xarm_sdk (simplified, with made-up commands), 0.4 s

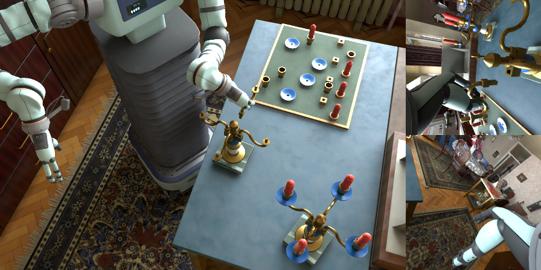R 360 -472 336, 0 0 -100, 90 -43 0, 81, tips 12 -8 104, 17 86 105, 4 87 105. L 454 96 231, -14 53 -84, -97 -26 -1, 0, tips 13 -32 104, 18 -48 106, 3 -41 104. Base. Camera 986 -366 1258, -44 24 -87, 57 82 -6
right.set_servo_cartesian([359.9, -471.6, 336.1, 179.7, 0.0, 64.6])
right.set_gripper_position(850)
right.move_thumb(12.4, -7.6, 103.8)
right.move_index(17.3, 86.3, 105.2)
right.move_middle(4.0, 87.2, 104.8)
left.set_servo_cartesian([453.5, 95.7, 230.8, -179.5, 33.2, -74.7])
left.set_gripper_position(0)
left.move_thumb(12.9, -32.0, 104.4)
left.move_index(17.6, -48.1, 105.6)
left.move_middle(3.5, -40.8, 104.3)
base.move(0.0, 0.0, 0.0)

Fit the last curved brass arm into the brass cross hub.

right.set_servo_cartesian([359.7, -471.5, 336.3, 179.7, 0.0, 64.6])
right.move_thumb(12.4, -8.1, 103.8)
right.move_index(17.3, 87.0, 104.7)
right.move_middle(3.9, 87.0, 104.8)
left.set_servo_cartesian([454.7, 73.3, 220.3, -179.5, 33.8, -72.6])
left.move_thumb(13.4, -37.8, 102.8)
left.move_index(17.1, -42.2, 104.4)
left.move_middle(3.5, -40.6, 104.3)
base.move(0.0, -0.1, 0.0)
